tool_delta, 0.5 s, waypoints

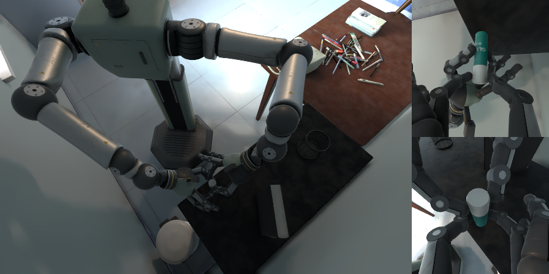R -21 723 129, 80 61 -1, -1 0 -100, 18, tips 0 -19 144, 23 77 145, 0 17 146, -23 77 145. L -11 674 130, -66 71 -25, 36 0 -93, 23, tips 0 20 146, 23 -103 129, 0 -21 147, -23 -98 133. Camera 793, -5 92 40, 100 6 0

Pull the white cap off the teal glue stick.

R500500500500500500485t500525488i500500500m500463479r500500500 L493499493500500500480t500476489i500510508m500536482r500507506
